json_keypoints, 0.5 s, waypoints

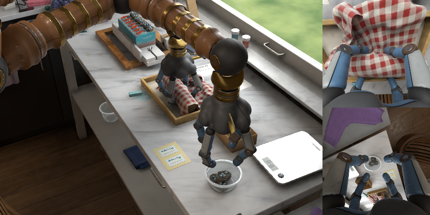R 591 -468 203, 0 0 -100, -39 92 0, 68, tips 0 -44 179, 44 0 179, 0 43 179, -44 0 179. L 719 32 24, 0 1 -100, 67 -74 0, 73, tips 0 47 178, 45 3 178, -3 -46 178, -46 -4 178. Base. Camera 134 -1141 965, 32 73 -61, 90 -43 -4
{"right": {"points": [591.0, -468.9, 322.9, 608.4, -508.8, 202.7, 573.9, -428.1, 203.0], "thumb": [0.0, -44.0, 179.3], "index": [44.0, -0.3, 178.6], "middle": [0.1, 43.4, 179.3], "ring": [-43.5, 0.0, 178.8]}, "left": {"points": [718.6, 31.7, 144.3, 749.9, -2.2, 24.2, 687.7, 66.9, 24.4], "thumb": [0.0, 47.0, 178.3], "index": [45.2, 3.2, 178.2], "middle": [-3.1, -45.6, 177.8], "ring": [-45.7, -4.1, 178.0]}, "base": [0.0, 0.0, 0.000]}

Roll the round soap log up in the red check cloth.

{"right": {"points": [590.6, -469.0, 323.1, 608.0, -508.6, 203.0, 573.6, -428.2, 203.3], "thumb": [0.0, -43.8, 178.7], "index": [44.1, -0.4, 178.5], "middle": [0.2, 43.6, 179.3], "ring": [-43.1, 0.1, 178.8]}, "left": {"points": [716.2, 31.7, 174.5, 742.0, 4.1, 54.4, 690.3, 60.6, 54.6], "thumb": [0.0, 38.6, 176.3], "index": [35.1, -0.3, 175.3], "middle": [0.4, -35.5, 175.0], "ring": [-33.8, 0.3, 175.0]}, "base": [-0.1, 0.1, 0.000]}
